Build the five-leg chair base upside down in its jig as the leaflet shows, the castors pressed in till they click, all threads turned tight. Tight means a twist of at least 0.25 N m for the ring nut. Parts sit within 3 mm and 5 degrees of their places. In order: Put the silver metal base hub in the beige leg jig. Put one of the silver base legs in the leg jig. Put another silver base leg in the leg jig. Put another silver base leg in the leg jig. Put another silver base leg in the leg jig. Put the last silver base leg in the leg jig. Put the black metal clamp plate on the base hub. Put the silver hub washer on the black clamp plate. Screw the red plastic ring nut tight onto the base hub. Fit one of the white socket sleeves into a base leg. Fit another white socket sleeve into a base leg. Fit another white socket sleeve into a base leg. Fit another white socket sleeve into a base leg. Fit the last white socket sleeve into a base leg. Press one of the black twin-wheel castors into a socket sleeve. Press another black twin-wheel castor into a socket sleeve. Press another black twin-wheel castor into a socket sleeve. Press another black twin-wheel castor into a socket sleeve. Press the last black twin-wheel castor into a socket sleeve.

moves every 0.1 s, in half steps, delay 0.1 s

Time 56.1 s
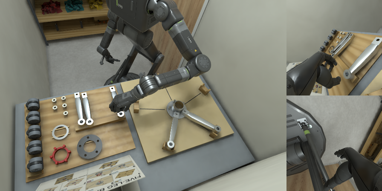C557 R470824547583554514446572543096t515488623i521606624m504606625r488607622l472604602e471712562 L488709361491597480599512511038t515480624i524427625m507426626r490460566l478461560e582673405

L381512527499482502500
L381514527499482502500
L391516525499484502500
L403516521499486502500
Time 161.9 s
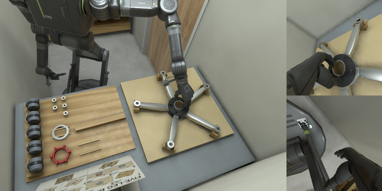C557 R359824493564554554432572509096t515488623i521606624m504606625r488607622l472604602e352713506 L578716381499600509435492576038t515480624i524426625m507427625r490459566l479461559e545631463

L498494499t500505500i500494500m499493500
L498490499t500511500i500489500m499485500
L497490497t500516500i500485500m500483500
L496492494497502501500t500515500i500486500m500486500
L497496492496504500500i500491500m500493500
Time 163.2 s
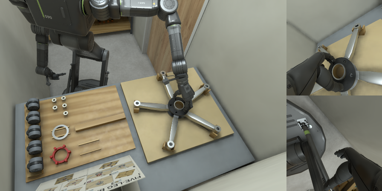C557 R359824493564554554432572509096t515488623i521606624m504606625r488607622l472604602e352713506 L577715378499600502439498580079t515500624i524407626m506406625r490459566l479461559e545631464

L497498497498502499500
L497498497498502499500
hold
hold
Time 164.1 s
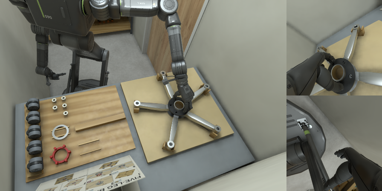C557 R359824493564554554432572509096t515488623i521606624m504606625r488607622l472604602e352713506 L577717377500600500441500581079t515500624i524407626m506406625r490459566l479461559e545631464

L496512498
L498508499501500498500
L498504499
L496504498
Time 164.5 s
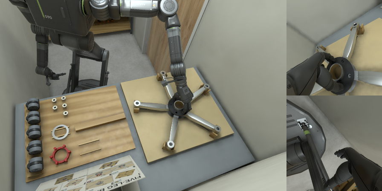C557 R359824493564554554432572509096t515488623i521606624m504606625r488607622l472604602e352713506 L578720377501600499441502581079t515500624i524407626m506407625r490459566l479461559e545631463

L498504499500496500500
L498504499500494500500t501500500
L498504499500494500500
L498504499501492498500
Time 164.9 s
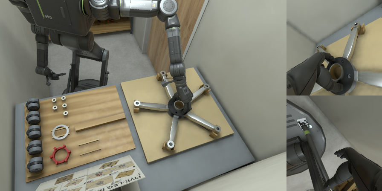C557 R359824493564554554432572509096t515488623i521606624m504606625r488607622l472604602e352713506 L577720377501600499439502579079t513500624i524407626m506406625r490459566l479461559e545632462

L498504499501490498500t503500501
L496504498500492500500t503499501
L496504498500492500500
L496504498498492499500t505499500
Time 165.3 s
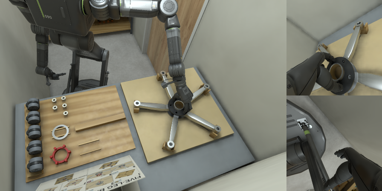C557 R359824493564554554432572509096t515488623i521606624m504606625r488607622l472604602e352713506 L578720377501600500435501576079t513501625i524407626m506406625r490459566l479461559e545632462

L496504498498492499500t503496501i500502500m500503500e501508503
L496504498500492500500t503488501i499506501m500506500r500500497l500499498e500508504
L496504498499494497500t503499500i500499500m500499500r500501500l500500501
L498504499499494497500r500500501
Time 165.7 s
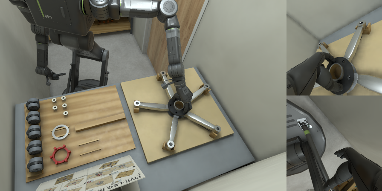C557 R359824493564554554432572509096t515488623i521606624m504606625r488607622l472604602e352713506 L577720377501600500430501572075t513498625i524408626m506409625r490459564l478461558e545633462

Lt503502500
Lt504502500m500498500
Lm500499500
Lt504501500m500501500
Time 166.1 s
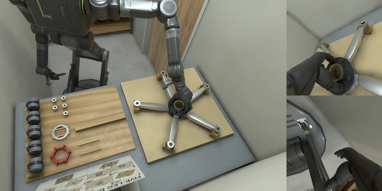C557 R359824493564554554432572509096t515488623i521606624m504606625r488607622l472604602e352713506 L577720377501600500429501570080t515501624i524406626m506405625r490460566l478461560e545633462

L498502499m500501500
L498498499500504500500
L498494499499510502500
L498492499497518501500t501500500i500501500
L497494501496524498500t498499500
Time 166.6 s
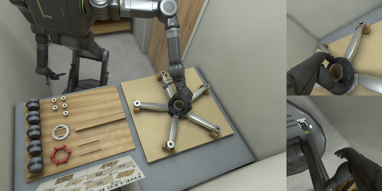C557 R359824493564554554432572509096t515488623i521606624m504606625r488607622l472604602e352713506 L577719377500600500433500574080t517501624i524406626m506406625r490460566l478461560e545633462

L497496501494524498500
L498500499494518498500
L498502499495510496500
L496504498495506496500
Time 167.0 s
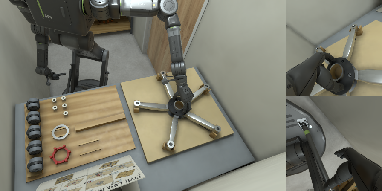C557 R359824493564554554432572509096t515488623i521606624m504606625r488607622l472604602e352713506 L578719377502600495445505584080t516501624i524406625m506406625r490460566l478461560e545632464

L496506500t499499500
L497510501498500499500
L500510500498496499500
L502510501499494497500
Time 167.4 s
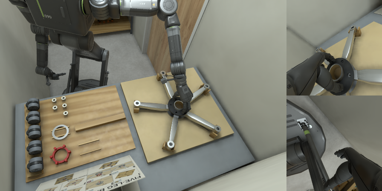C557 R359824493564554554432572509096t515488623i521606624m504606625r488607622l472604602e352713506 L577719377502600494446506584079t514501624i524406625m506406625r490460566l478461560e545632464

L500510500499492497500t501499501
L500510500499492497500
L500510500499492497500
L500510500497492497500t503499501
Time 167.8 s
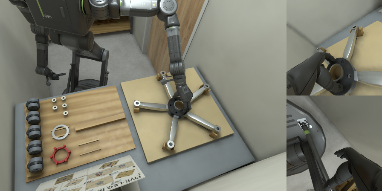C557 R359824493564554554432572509096t515488623i521606624m504606625r488607622l472604602e352713506 L577719377502600494442506581079t512501624i524406625m506406625r490460566l478461560e545632464

L500510500497492497500t504499501
L499510502499492497500t505498501
L499510502499492497500t505497500
L500510500t505497500
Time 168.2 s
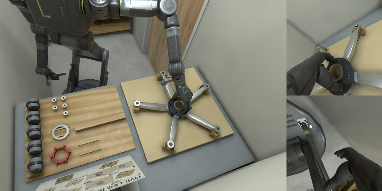C557 R359824493564554554432572509096t515488623i521606624m504606625r488607622l472604602e352713506 L577719377503600495438506578080t513501625i524406625m506406625r490460566l478461560e545633464

L500510500497494497500
L500510500497494497500t506497501
hold
Lt507496501
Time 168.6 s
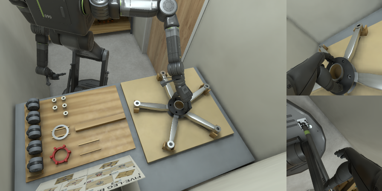C557 R359824493564554554432572509096t515488623i521606624m504606625r488607622l472604602e352713506 L577719378503600495436506577080t513501624i524406625m506406625r490460566l478461560e545633465

hold
Lt508496501
L499508497
L500504496501506498500t508496500
L500502496503514499500t508495500
L499502497503524499500
L499498497501532498500t503495501
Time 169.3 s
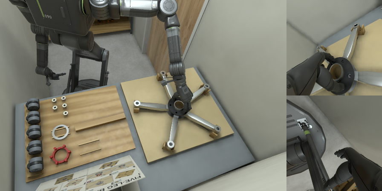C557 R359824493564554554432572509096t515488623i521606624m504606625r488607622l472604602e352713506 L577719377502600497442503581079t519500624i524406625m506406625r490460566l478461560e545632464

L499498497499536497500t501496501e500496500
L501500498497536497500t498497501
L500502500495532496500t496499500
L500504500495526496500t495499500
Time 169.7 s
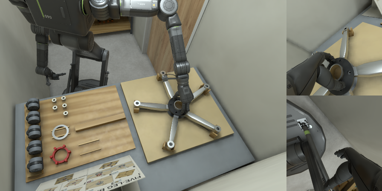C557 R359824493564554554432572509096t515488623i521606624m504606625r488607622l472604602e352713506 L577719377503600496467505594077t522498625i524406625m506406625r490460566l478461560e545632464

L499508502494516498500t494500500
L499512502494508498500t493500500
L498516504t492499500
L498518504496502498500t492499500
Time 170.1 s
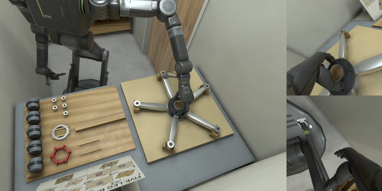C557 R359824493564554554432572509096t515488623i521606624m504606625r488607622l472604602e352713506 L577719377503600493474508596078t519499625i524406625m506406625r490460566l478461560e545634465

L500518504496500498500t492499500
L499520506499496497500t493499500
L498520506499494497500
L498520504496494498500
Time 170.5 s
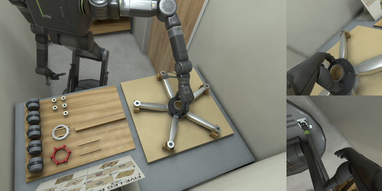C557 R359824493565554554432572509096t515488623i521606624m504606625r488607622l472604602e352713506 L577720377504600494471507595078t512499624i524406625m506406625r490460566l478461560e545633464

L499510497494494499500t498500500
L497506501498494499500t500498500
L496508500498494499500
L496508498498494499500t501498501
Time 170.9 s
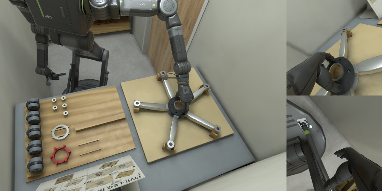C557 R359824493564554554432572509096t515488623i521606624m504606625r488607622l472604602e352713506 L578720377504600492466509594079t511501624i524407626m506406625r490460566l478461560e545631463

L494506498498494499500t502498501
L494506499498494499500t503498501
Lt505498501
L496506498498496499500t506498501
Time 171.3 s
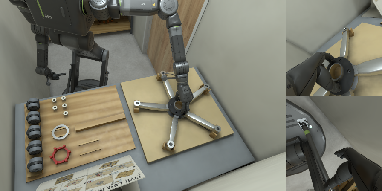C557 R359824493564554554432572509096t515488623i521606624m504606625r488607622l472604602e352713506 L578720378505600493463509593079t510500624i524407626m506406625r490460566l478461560e545629463

Lt507499501
Lt508499501
Lt509499501
Lt510499500
L495508496497498501500t511499500
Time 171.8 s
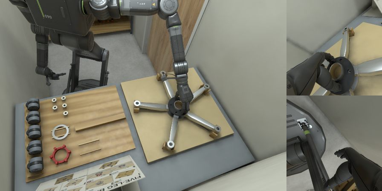C557 R359824493564554554432572509096t515488623i521606624m504606625r488607622l472604602e352713506 L578720378505600493462509592078t511500624i524407626m506406625r490460566l478461560e545629463

L495508496497496501500t511499500
L495506496497494501500t511499501
L495506496497492501500t512499501
L495506496497490501500
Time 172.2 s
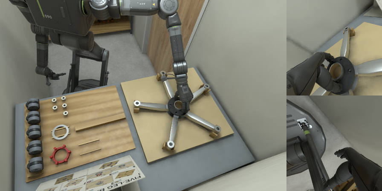C557 R359824493564554554432572509096t515488623i521606624m504606625r488607622l472604602e352713506 L578720378505600492460509591078t513500624i524407626m506406625r490460566l478461560e545629463

L498504495498490499500t509499500
L497504497498488499500
L497502497498488499500t508498501
L496502494497490501500
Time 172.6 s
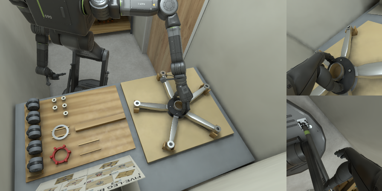C557 R359824493564554554432572509096t515488623i521606624m504606625r488607622l472604602e352713506 L578721378506600493453509588079t515501624i524407626m506406625r490460566l478461560e545631464

L496502494497490501500
L496502494498492499500t509498500
L496502494498494499500
hold
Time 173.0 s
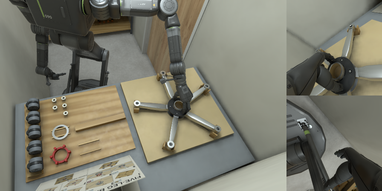C557 R359824493564554554432572509096t515488623i521606624m504606625r488607622l472604602e352713506 L578721378506600493450509586079t514501624i524407626m506406625r490460566l478461560e545632465

L494502493
Lt510497501
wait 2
Lt511498501i500499500m500499500
L494494493t511504501i500493500m500493500
L493486495t512506500
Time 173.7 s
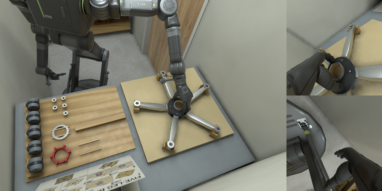C557 R359824493564554554432572509096t515488623i521606624m504606625r488607622l472604602e352713506 L578721378506600494450509586080t514500625i524406626m506405625r490460566l478461560e545632465

L493476495t512507499
L492464494t510507499
L490456498t496503499
L480456496t491500500
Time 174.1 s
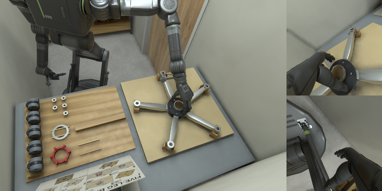C557 R359824493564554554432572510096t515488623i521606624m504606625r488607622l472604602e352713506 L577714377506600492449510585094t524508624i524399625m506399625r490460566l478461560e545630468

L452462486500496500500t492498500
L419466476t495499500
L395474470501496503500
L382480466501494503500
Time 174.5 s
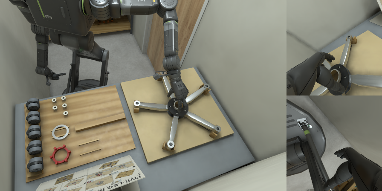C557 R359824493564554554432572509096t515488623i521606624m504606625r488607622l472604602e352713506 L565708374506600492447510584092t515506625i524399625m506399625r490460566l478461560e544630470

L376486464502494501500
L378488464502496501500
L377490466502496501500
L377492466502496501500
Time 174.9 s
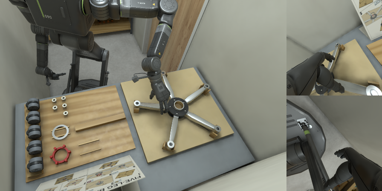C557 R359824493564554554432572509096t515488623i521606624m504606625r488607622l472604602e352713506 L539705367505600493444508582092t515507625i524399625m506399625r490460566l478461560e545632463

L376494464501496503500
L376498464503496503500
L375502465504496502500
L377506466502494501500
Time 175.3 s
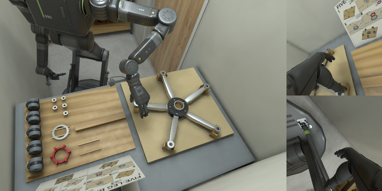C557 R359824493564554554432572509096t515488623i521606624m504606625r488607622l472604602e352713506 L513704359504600495441507580092t515507625i524399625m506399625r490460566l478461560e544635445

L377510466e456516385
L375510465502496501500
L378508464502494501500
L377512466
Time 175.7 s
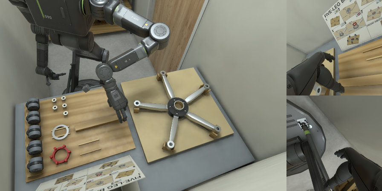C557 R359824493564554554432572509096t515488623i521606624m504606625r488607622l472604602e352713506 L487706352504600496438506578092t515507625i524399625m506399625r490460566l478461560e535639420

L376514464501496503500
L380516465501496503500e406520411
L377516466501496503500e398518419
L377514466500496500500e392518427
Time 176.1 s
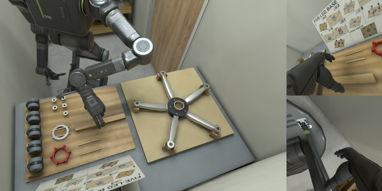C557 R359824493564554554432572509096t515488623i521606624m504606625r488607622l472604602e352713506 L462709345502600497435504576092t515507625i524399625m506399625r490460566l478461560e517644399

L377518466500494500500e384524436
L379520467e383524449
L385520468501496503500e388524462
L397520471501496503500e400518474
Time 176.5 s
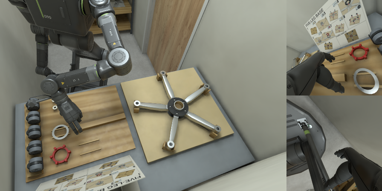C557 R359824493564554554432572509096t515488623i521606624m504606625r488607622l472604602e352713506 L436714337502600497432504574092t515507625i524399625m506399625r490460566l478461560e493649385

L420516478
L443512486499498502500
L471512492
L493512497
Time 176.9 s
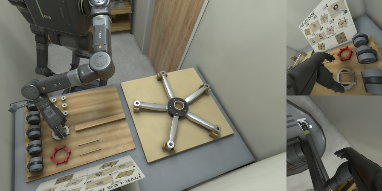C557 R359824493564554554432572509096t515488623i521606624m504606625r488607622l472604602e352713506 L420718333501600498431502572092t515507625i524399625m506399625r490460566l478461560e473653380

L503510499
L503508499
hold
hold
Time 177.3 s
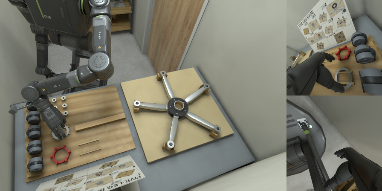C557 R359824493564554554432572509096t515488623i521606624m504606625r488607622l472604602e352713506 L420719333501600498431502572092t515507625i524399625m506399625r490460566l478461560e473654381

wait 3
L502500501
hold
L502500501
hold
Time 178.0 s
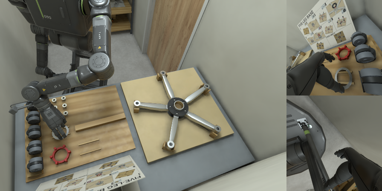C557 R359824493564554554432572509096t515488623i521606624m504606625r488607622l472604602e352713506 L420719333501600498431502572092t515507625i524399625m506399625r490460566l478461560e473654381

hold
L500510504
L500524509501502498500
L499538513
L498544510502502501500
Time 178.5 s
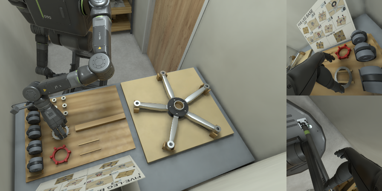C557 R359824493564554554432572509096t515488623i521606624m504606625r488607622l472604602e352713506 L420722334501600498431502572092t515507625i524399625m506399625r490460566l478461560e473655381

L499546506e494516504
L501544503
L500534500
L500524500
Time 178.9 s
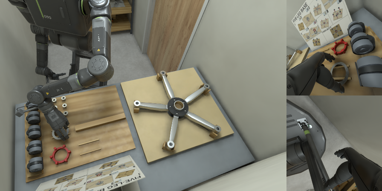C557 R359824493564554554432572509096t515488623i521606624m504606625r488607622l472604602e352713506 L420732335501600499432502573092t515507625i524399625m506399625r490460566l478461560e472659382

L500512500
hold
hold
Lt500498500i500503500m500503500
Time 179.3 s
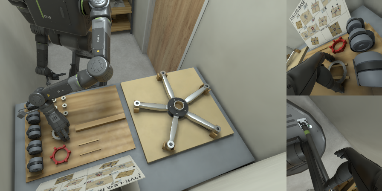C557 R359824493564554554432572509096t515488623i521606624m504606625r488607622l472604602e352713506 L420735336501600499432502573092t515507624i524399625m506399625r490460566l478461560e471661382

Lt500496500i500505500m500505500
L501500498t500496500m500505500
Lt500495500i500504500m500505500
Lt500495500i500504500m500505500
Lt500495500i500504500m500505500
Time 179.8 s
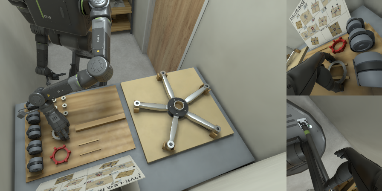C557 R359824493564554554432572509096t515488623i521606624m504606625r488607622l472604602e352713506 L420735335501600499432502573083t515503624i524405626m506404625r490460566l478461560e471661382

Lt500495500i500504500m500505500
Lt500499500i500499500m500505500
Lt500498500i499500500m500501500
Lt501493501i500502500m500501500r500500498l501500498
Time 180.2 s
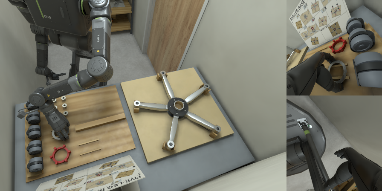C557 R359824493564554554432572509096t515488623i521606624m504606625r488607622l472604602e352713506 L420735335501600499432502573078t515501624i524408625m506409625r490460566l478461560e471661382

Lr500500497l501500497
L500494500m500502500r500500497
L501486498t500494501r500500497l500499498
L501480498
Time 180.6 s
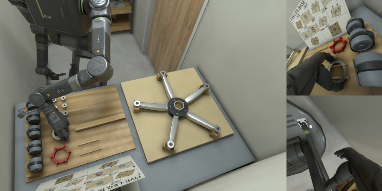C557 R359824493564554554432572509096t515488623i521606624m504606625r488607622l472604602e352713506 L420734336501600499432501573077t515500624i524408625m506408625r490460563l479461557e472661382

L500476500
L502466501i499503500m500503500r500499499l500500499
L510456502
L540448509500496500500
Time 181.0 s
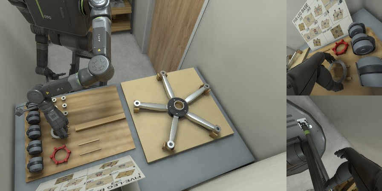C557 R359824493564554554432572509096t515488623i521606624m504606625r488607622l472604602e352713506 L420728336501600499432502573077t515500625i524408625m506408625r490459561l479460556e473659382

L572446516500492500500e572466505
L601456524500490500500e594466515
L616466529501490498500e606470527
L624474532503488499500e608478538
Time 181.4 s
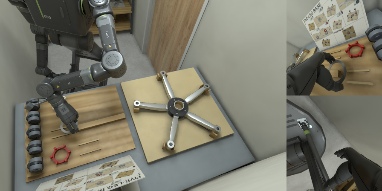C557 R359824493565554554432572509096t515488623i521606624m504606625r488607622l472604602e352713506 L437718340501600498428502569077t515500625i523408625m506408625r490459561l479460556e487652383

L622474531500488500500e606478548
L622476531500488500500e603478558
L624476532501488498500e598474565
L622476529503488499500
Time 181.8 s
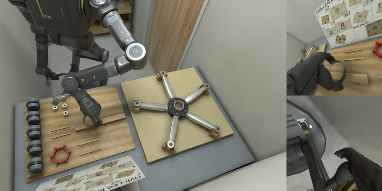C557 R359824493564554554432572510096t515488623i521606624m504606625r488607622l472604602e352713506 L463713347501600498422502562077t515500625i523408625m506408625r490459561l479460556e510648394

L620480530503488499500
L620480530500488500500
L622480531500488500500
L621480529501488498500
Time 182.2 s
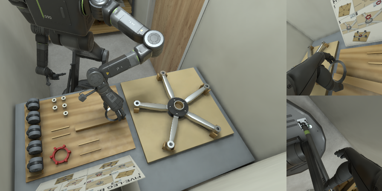C557 R359824493564554554432572509096t515488623i521606624m504606625r488607622l472604602e352713506 L490709354501600499417502555077t515500625i523408625m506408625r490459561l479460556e528643411

L621482529501488498500
L620488530501488498500
L622492531500488500500
L622498529500488500500
